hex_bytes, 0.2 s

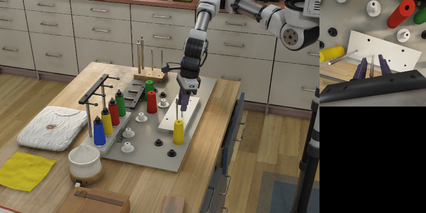R 73 819 1346, -17 98 -3, -20 -1 98, 34. Base. Camera 897, -1 52 85, 100 1 0

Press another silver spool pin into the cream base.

85480863C800800800B1B800800800
